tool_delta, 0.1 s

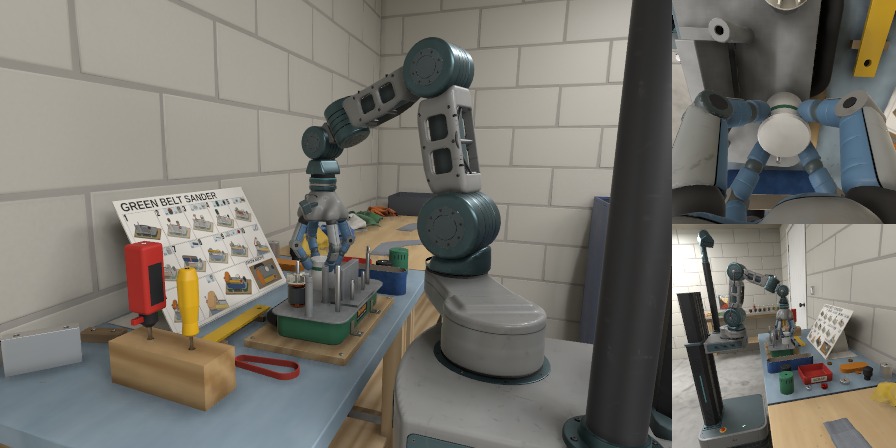R -28 246 953, 0 100 0, -43 0 90, 46, tips 0 -32 156, 33 0 156, 0 33 157, -32 0 156. Base. Camera 370, 0 17 99, 100 -1 0

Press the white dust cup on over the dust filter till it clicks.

R500500500500500500502t500498500i502500500m500502500r498500500 B500500500
